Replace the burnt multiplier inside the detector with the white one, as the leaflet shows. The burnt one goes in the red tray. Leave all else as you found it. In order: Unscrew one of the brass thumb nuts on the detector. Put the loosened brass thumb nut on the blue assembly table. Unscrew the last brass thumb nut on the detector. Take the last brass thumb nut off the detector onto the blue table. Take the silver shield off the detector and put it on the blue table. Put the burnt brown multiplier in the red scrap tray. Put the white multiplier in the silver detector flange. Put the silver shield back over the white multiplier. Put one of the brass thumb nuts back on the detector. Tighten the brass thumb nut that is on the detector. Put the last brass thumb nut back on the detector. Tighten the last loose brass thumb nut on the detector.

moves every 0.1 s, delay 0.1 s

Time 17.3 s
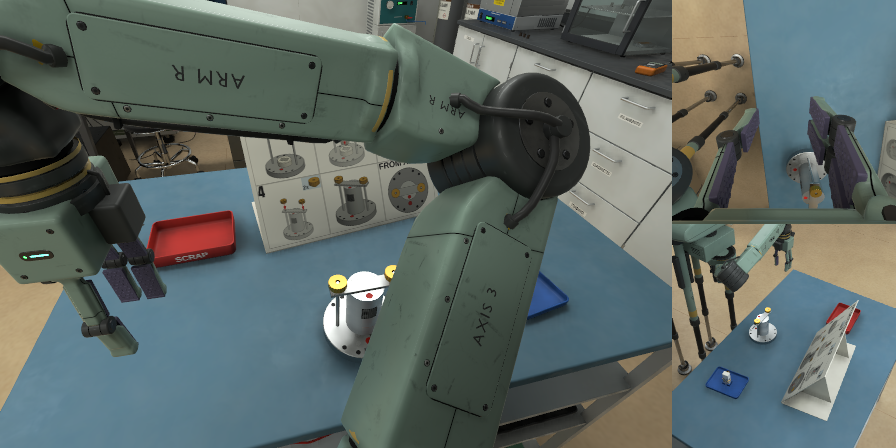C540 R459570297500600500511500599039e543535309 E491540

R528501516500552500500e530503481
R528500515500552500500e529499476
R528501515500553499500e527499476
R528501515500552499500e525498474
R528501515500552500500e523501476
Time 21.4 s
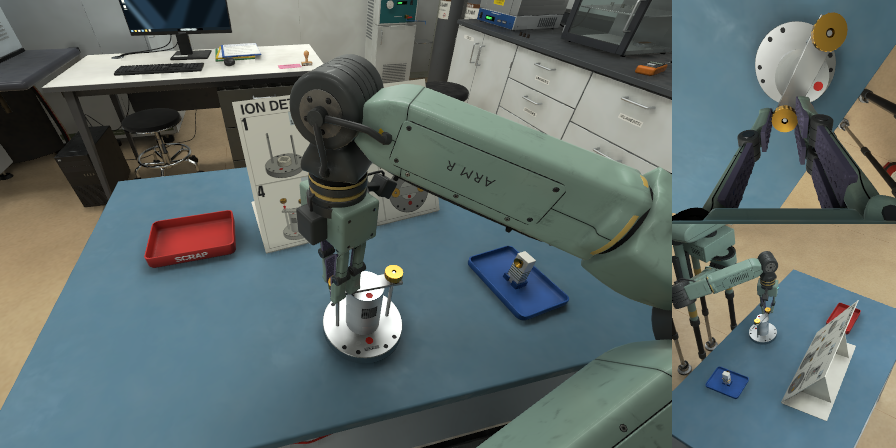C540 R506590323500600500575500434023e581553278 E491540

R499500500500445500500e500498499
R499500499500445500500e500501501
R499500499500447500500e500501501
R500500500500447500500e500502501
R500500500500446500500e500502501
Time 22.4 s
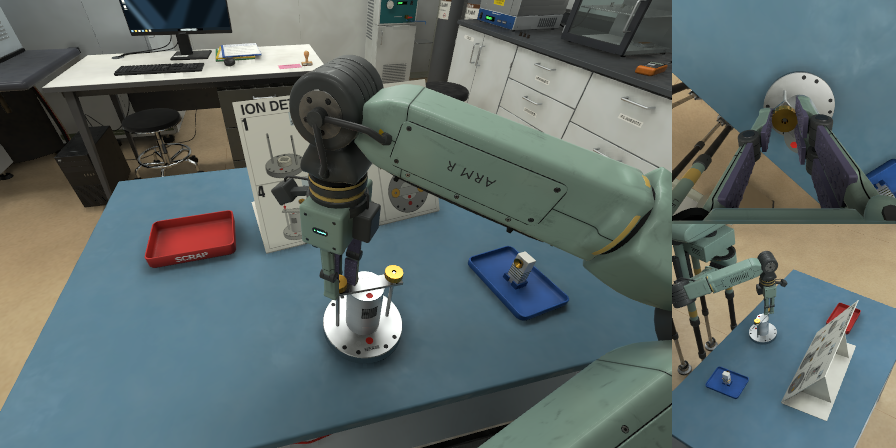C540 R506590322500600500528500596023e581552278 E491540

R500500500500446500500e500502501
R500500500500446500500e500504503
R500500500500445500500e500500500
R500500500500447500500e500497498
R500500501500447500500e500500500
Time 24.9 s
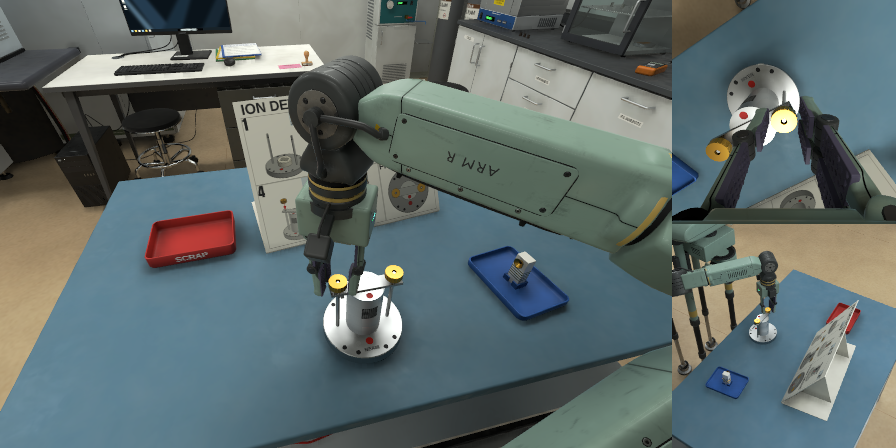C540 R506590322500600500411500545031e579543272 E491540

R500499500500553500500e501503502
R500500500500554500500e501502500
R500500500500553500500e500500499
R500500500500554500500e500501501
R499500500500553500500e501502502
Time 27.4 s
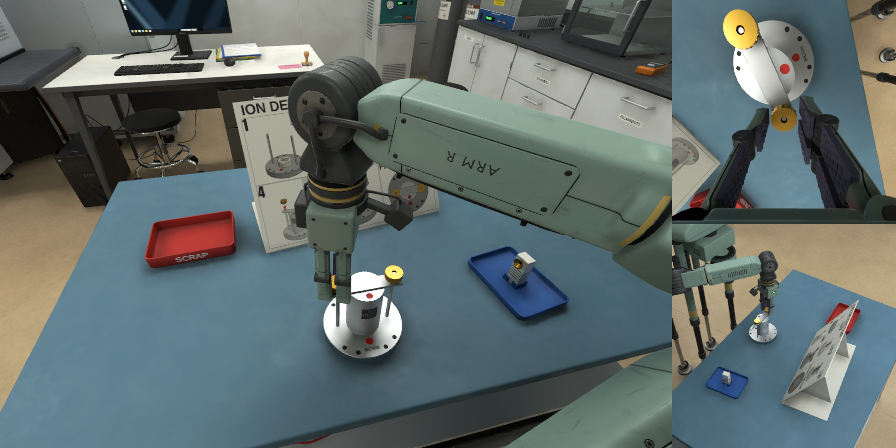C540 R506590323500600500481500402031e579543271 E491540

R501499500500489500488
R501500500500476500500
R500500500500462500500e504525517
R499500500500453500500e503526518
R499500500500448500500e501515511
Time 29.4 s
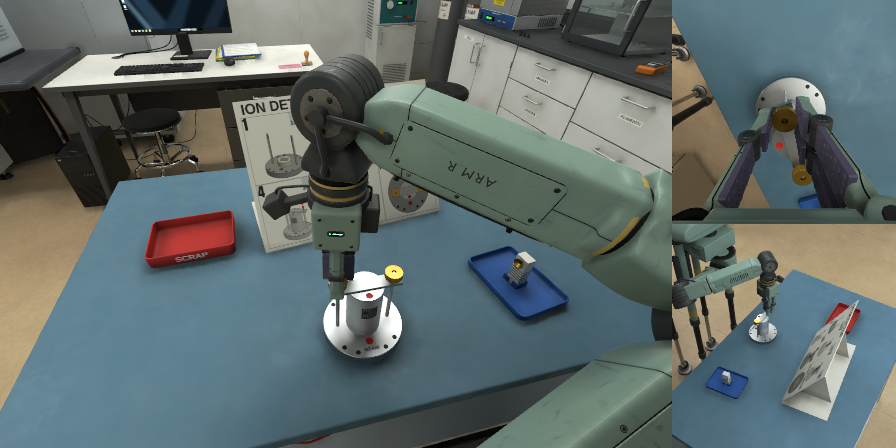C540 R506590322500600500476500597023e581553278 E491540

R500500500500446500500e500498499
R500500500500447500500e500500500
R500500500500448500500e500501501
R500500501500447500500e501502501
R500500501500446500500e500501501
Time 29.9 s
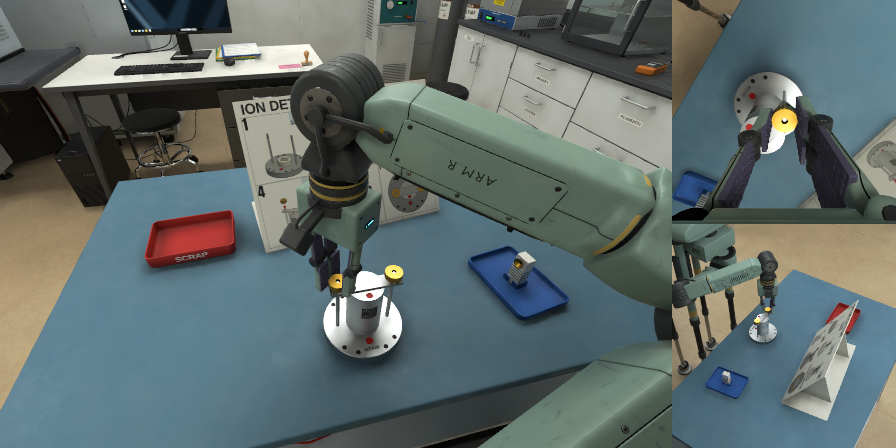C540 R506590322500600500409500542023e581553278 E491540

R500500501500448500500e500497498
R500500501500447500500e500495497
R500500501500446500500e501504502
R499500501500448500500
R499500500500452500500e501518512
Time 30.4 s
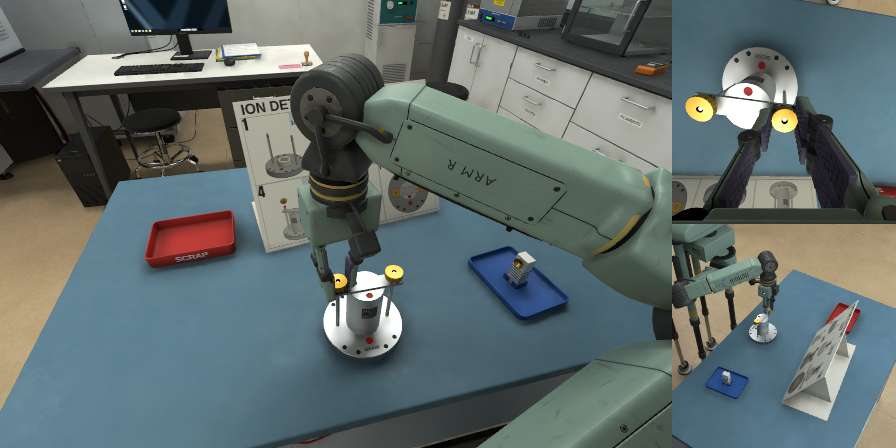C540 R506590323500600500414500448023e581555280 E491540

R499500500500468501500e500507505
hold
hold
R499500500500500500500
R499500500500502500515
R499500500500511500507
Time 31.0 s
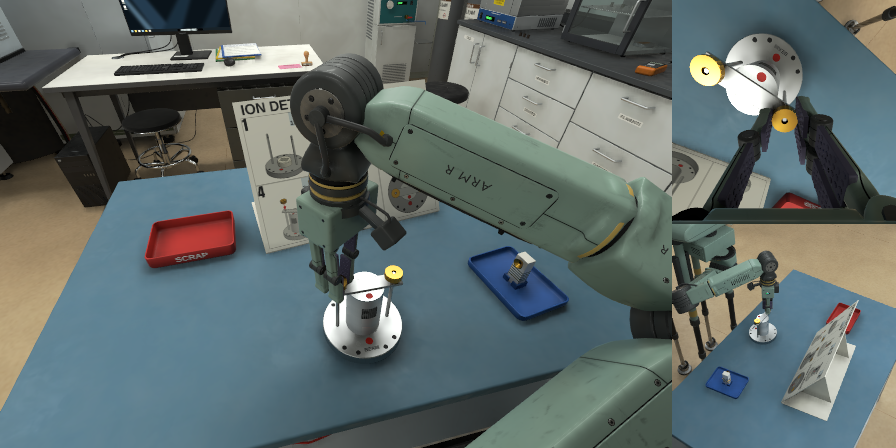C540 R506590323500600500432500426023e581557281 E491540

R500500500500524500500
R500500500500537500500e500479484
R500500500500548500500
R500500500500552500500
R501500500501553500500e498483486
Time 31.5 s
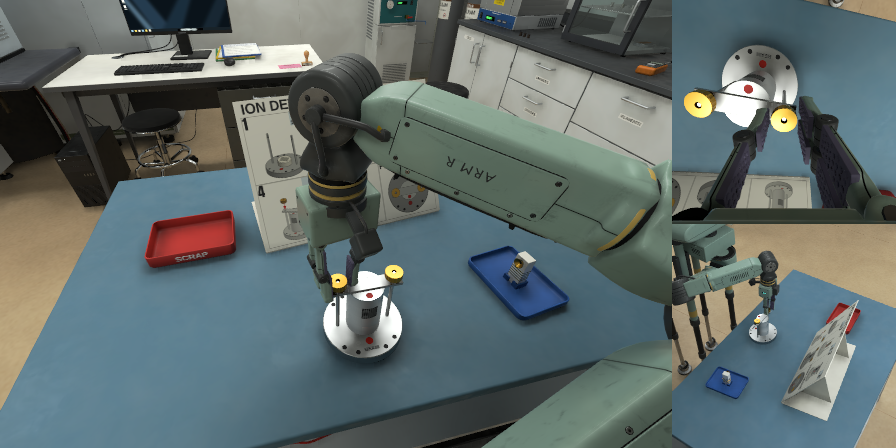C540 R506590323501600500402501480030e579545274 E491540

R501500499501552501500e500495494
R500500499500552501500e501499497
R500500500500552500500e500500500
R500500500500552500500e500502502
R499499500500552500500e501503502
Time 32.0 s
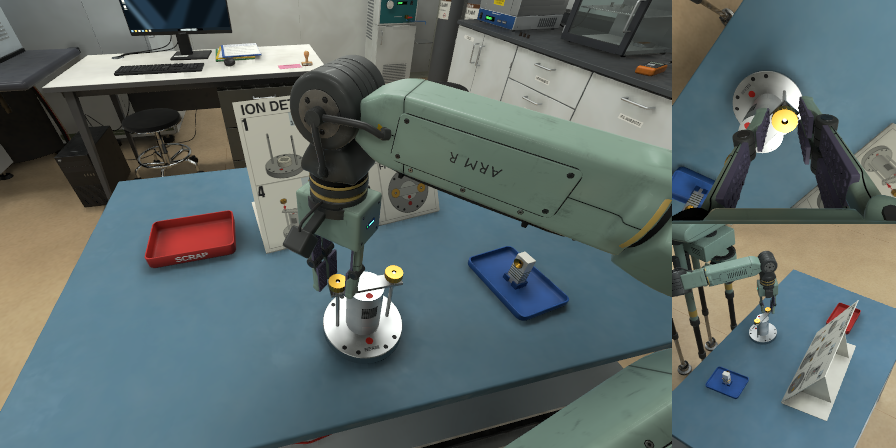C540 R506590322500600500429500570030e580544272 E491540

R500500500500553500500e500500500
R500500500500553500500e500499499
R500500500500554500500e500501501
R499500500500553500500e501503502
R499500500500552500500e500500500
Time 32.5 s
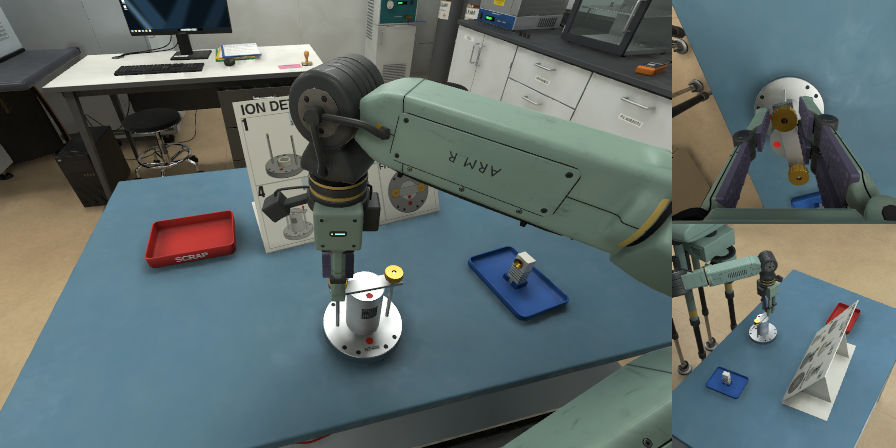C540 R506590322500600500520500598030e579545273 E491540

R500500500500552500500e500499499
R500500500500553500500e501502501
R500500500500553500500e501503502
R500500500500553500500e500500500
R500500500500554500500e500498499
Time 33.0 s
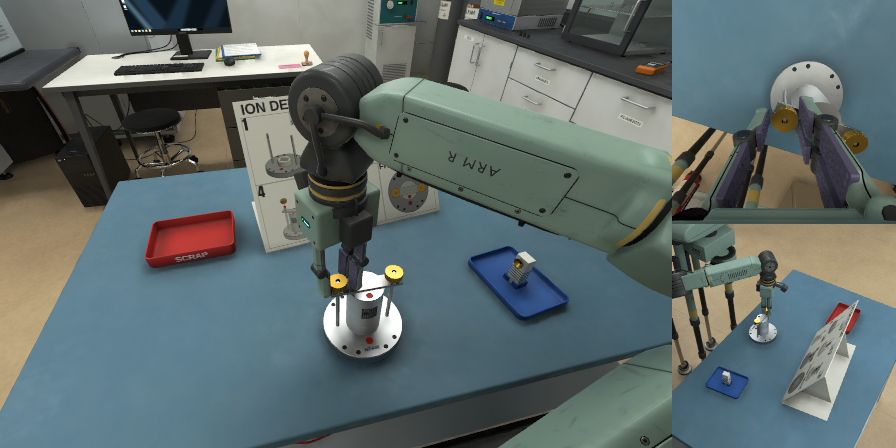C540 R506590322500600500593500538030e580545273 E491540

R500500501500553500500e499497499
R500500501500553500500e499497498
R500500500500553500500e499498499
R500500500500553500500e501502501
R500500500500553500500e501503502
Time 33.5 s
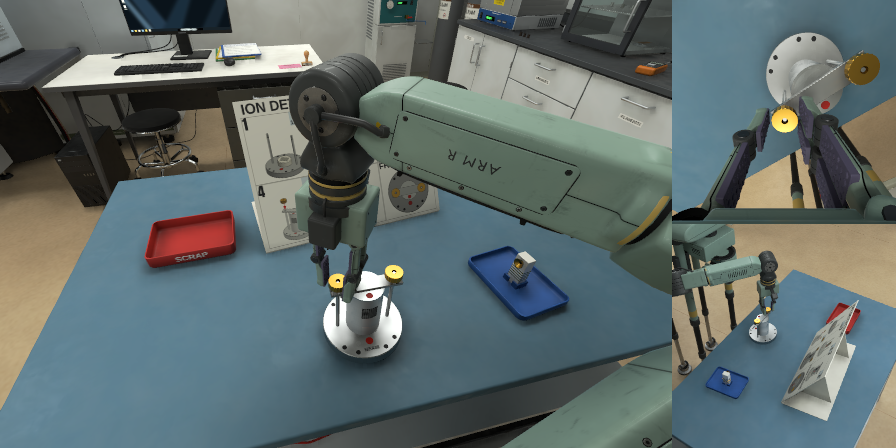C540 R506590323500600500583500444030e579544272 E491540

R500500500500553500500e500500500
R500500500500553500500e499499499
R500500500500553500500e500502501
R500500500500549500500e500501501
R500500500500531500500e500500501
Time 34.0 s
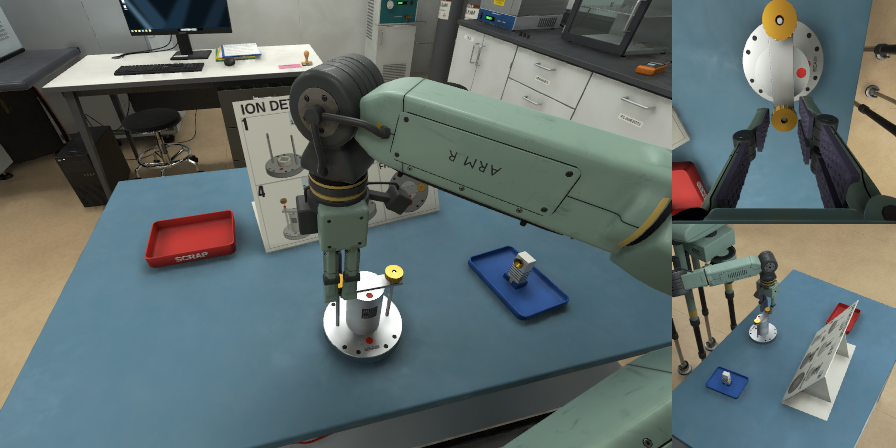C540 R506590323500600500498500400030e579544272 E491540

hold
hold
R500500500500500500500
hold
R501500500500498500488
R500500500500489500500
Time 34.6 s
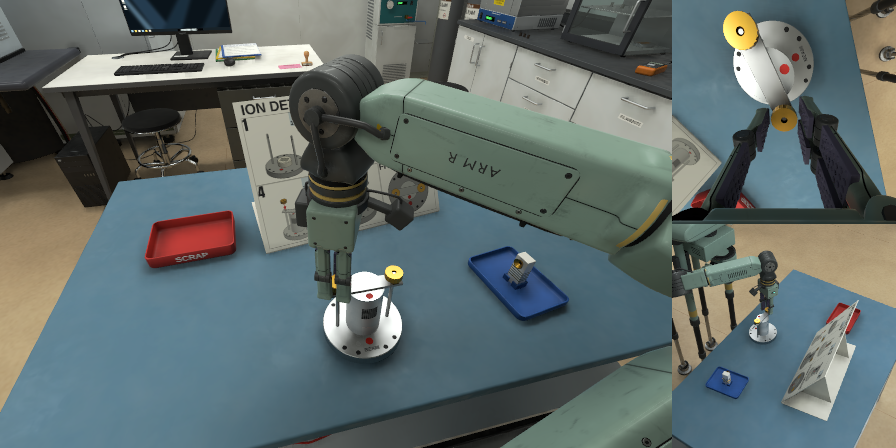C540 R506590323500600500480500402030e580545272 E491540

R500500500500477500500
R500500501500463500500
R500500501500453500500e502519513
R499500500500449500493e501510507
R499500500500447500504e500503503
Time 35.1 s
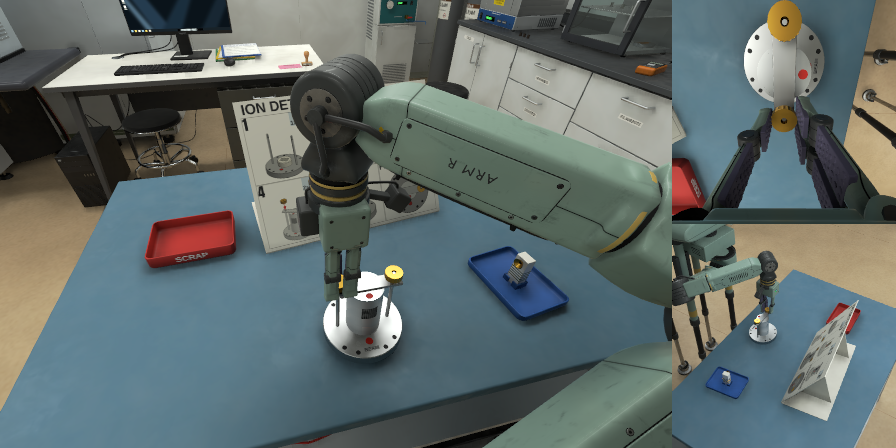C540 R506590322500600500549500413023e581552277 E491540

R499500500500446500500e500501502
R499500500500446500500e500502502
R499500500500448500500e500501501
R499500500500447500500e500497498
R499500500500447500500e500496497
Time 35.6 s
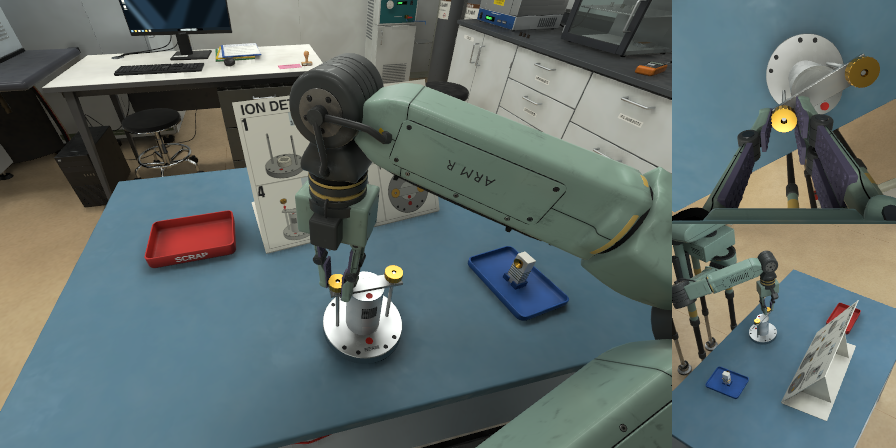C540 R506590322500600500599500484023e581552278 E491540

R499500500500447500500e500501501
R499500500500447500500e500502502
R499500499500446500500e501500499
R500500499500447500500e500500499
R500500499500447500500e500500499
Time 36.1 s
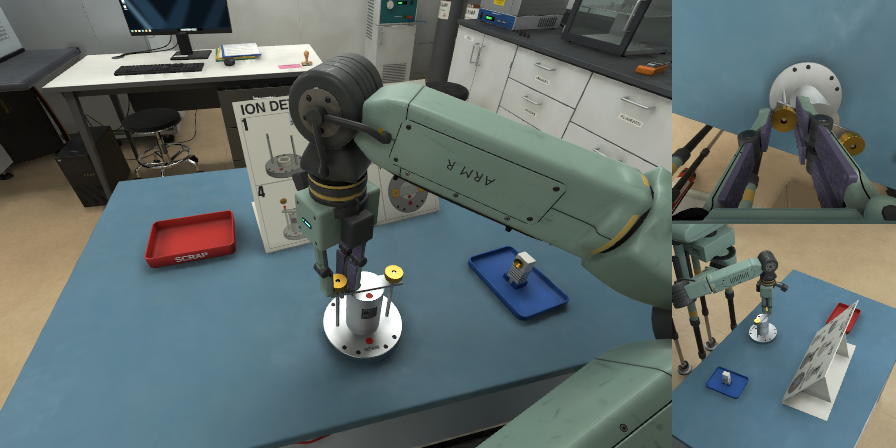C540 R506590322500600500568500573023e581553278 E491540

R500500499500446500500e500497498
R500500500500447500500e500496497
R500500500500447500500e500502501
R500500500500447500500e500503502
R500500500500447500500e500499499
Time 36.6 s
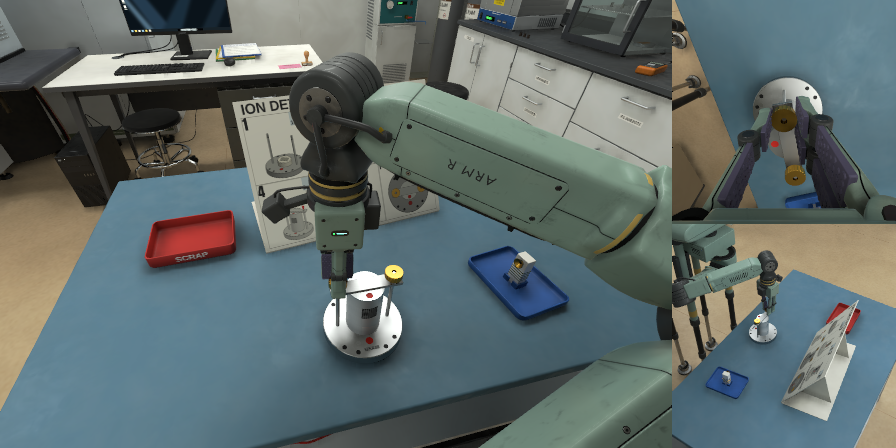C540 R506590322500600500467500594023e581553278 E491540

R500500500500446500500e500499499
R500500500500447500500e500500500
R500500500500446500500e500498499
R500500500500448500500e499496498
R500500500500447500500e500503502
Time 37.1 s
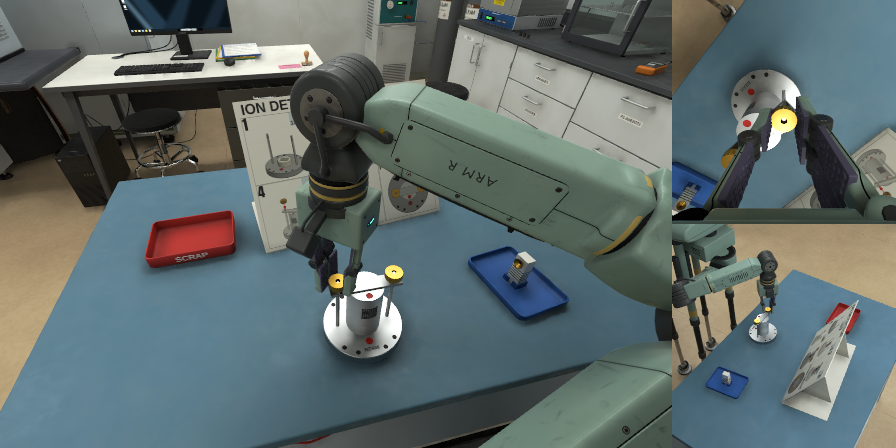C540 R506590322500600500406500533023e581552277 E491540

R500500500500446500500e500503502
R500500500500447500500e500504503
R500500501500448500500e500505504
R500500501500452500500e500512509
R500500501500469500500
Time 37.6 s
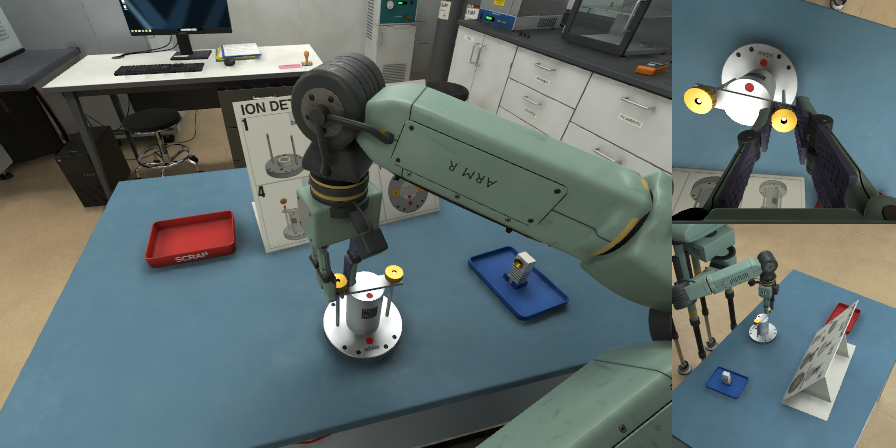C540 R506590323500600500420500440023e581556280 E491540

R500500501500489500500
hold
hold
R500500500500511500514
R500500500500524500507e499485490
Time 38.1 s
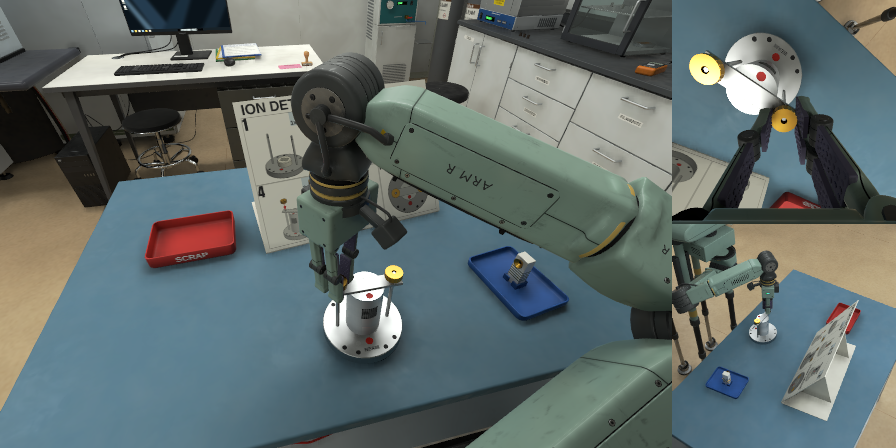C540 R506590323500600500432500427024e581556280 E491540

R500500500500538500500
R501500500500549500500e497471480
R500500500500552500500
R500500500500552500500e497485490
R500500499500552500500e500500499
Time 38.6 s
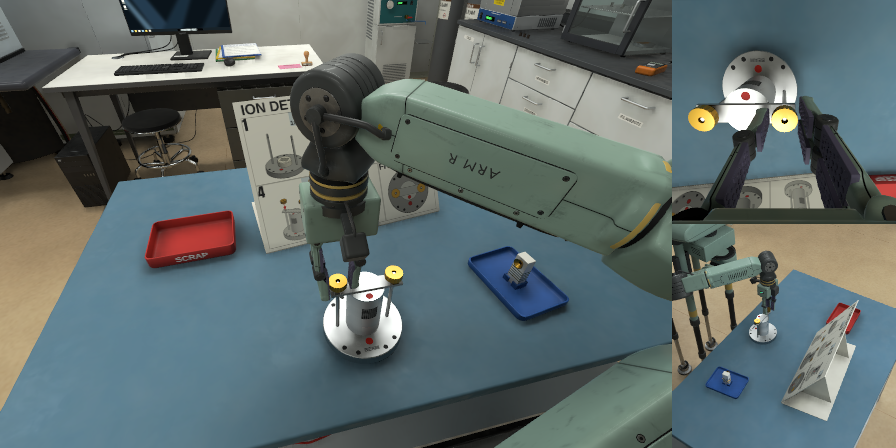C540 R506590323500600500400500498031e579544272 E491540

R500500500500552500500e501504502
R500500500500554500500e500501500
R500500500500554500500e500499499
R500500500500552500500e501501500
R500500500500553500500e499497498
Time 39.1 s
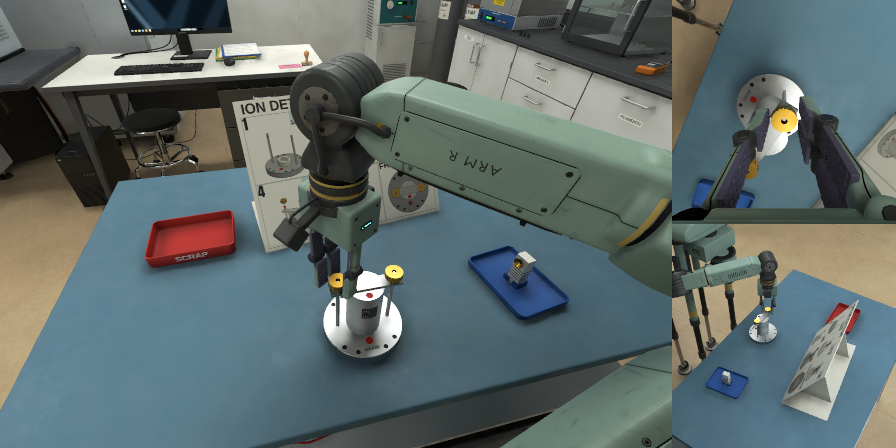C540 R506590322500600500452500587031e580545272 E491540

R499500500500554500500e499496497
R500499500500553500500e500500500
R500500500500552500500e501502502
R500500500500553500500e500500500
R499500500500552500500e499499500
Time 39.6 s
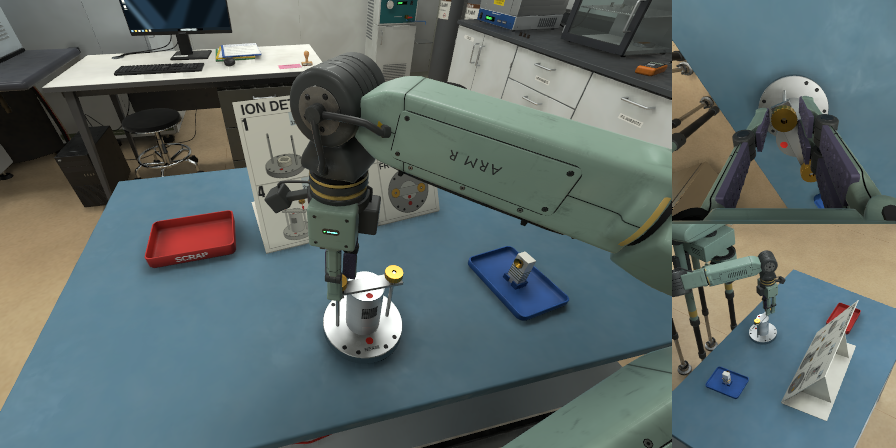C540 R506590322500600500538500592031e579544272 E491540

R500500500500552500500e500501501
R500500500500552500500e500502502
R500500500500554500500e500500500
R500500500500554500500e499499500
R500500500500552500500e500501501
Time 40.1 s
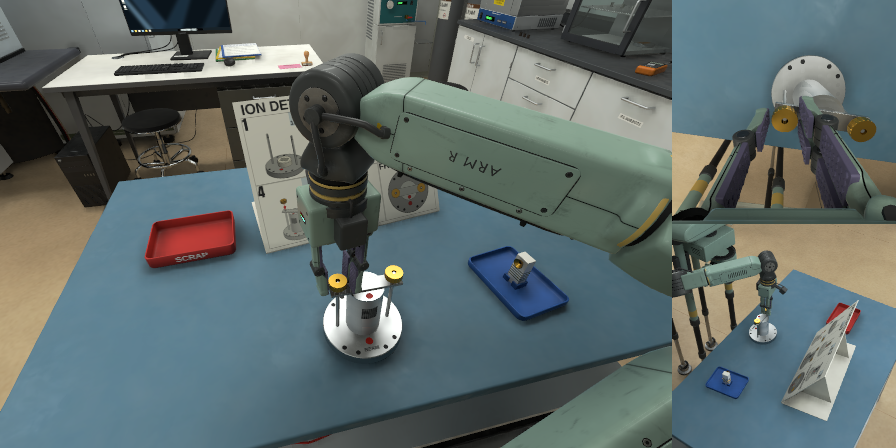C540 R506590322500600500598500519031e579544272 E491540

R500500501500554500500e500502502
R500500501500554500500e499500501
R500500500500552500500e499499500
R500500500500553500500e500501501
R500500500500554500500e500502502
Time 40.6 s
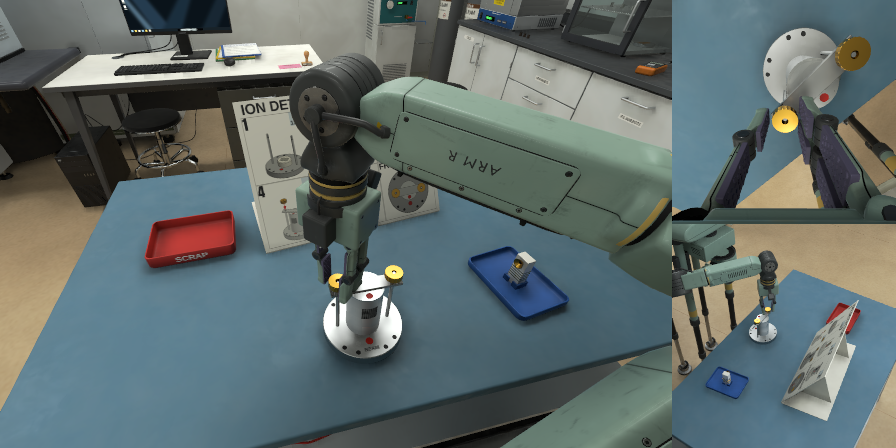C540 R506590323500600500570500428031e579544272 E491540

R500500500500553500500e500500500
R500500500500554500500e500499499
R501500500500549500500e499497498
R501500500500531500500
R500500500500511500500
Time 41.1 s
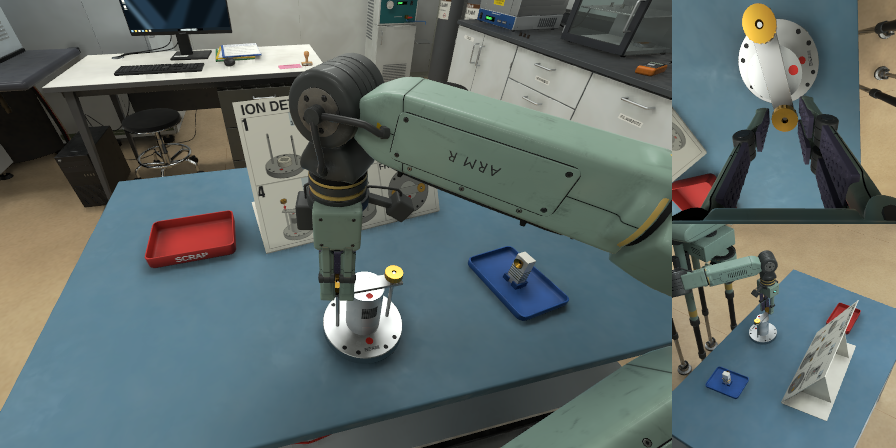C540 R506590323500600500484500401031e579543271 E491540

hold
hold
R500500500500488500488
R500500500500476500500e503517512
R500500500500462500500
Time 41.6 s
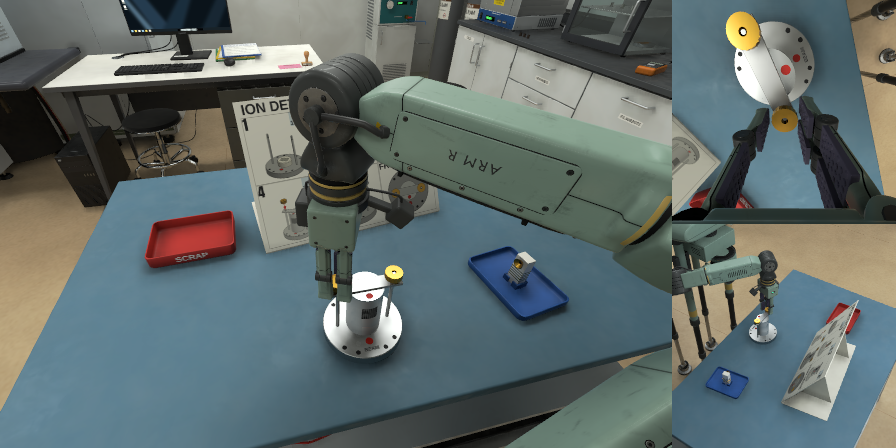C540 R506590323500600500492500400031e580546274 E491540

R500500500500453500500
R499500500500449500500e501513510
R499501500500448499500e499499501
R500500500500447499500e499495498
R500500500500447500500e500503502
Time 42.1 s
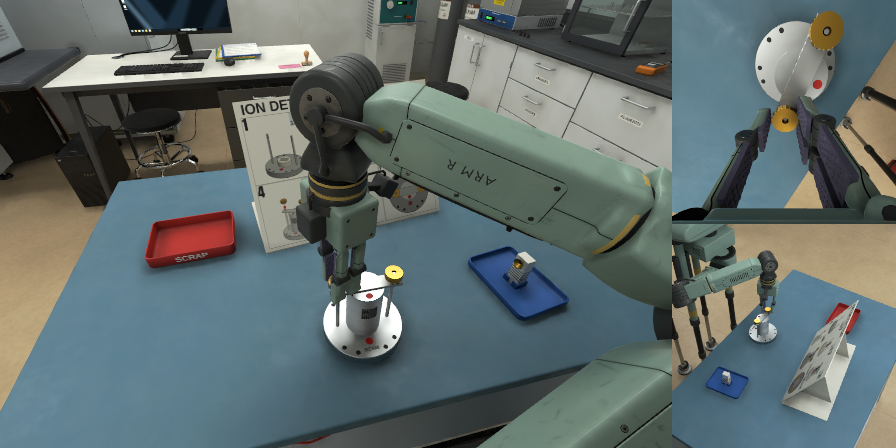C540 R506590323500600500572500431024e581552278 E491540

R500500500500447501500e501504501
R500500500500447500494e500499499
R500500500500448500500e500498499
R500500500500448500500e500500500
R500500500500447500500e500498498
